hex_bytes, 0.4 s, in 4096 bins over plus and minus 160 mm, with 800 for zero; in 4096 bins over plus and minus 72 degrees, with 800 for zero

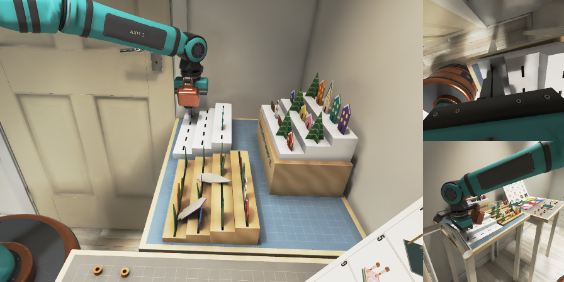R -60 437 904, 0 100 0, 100 0 -5, 1. Camera 475, 1 53 85, 100 -2 0

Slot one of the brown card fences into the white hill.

7FA7FF800801800807FFF
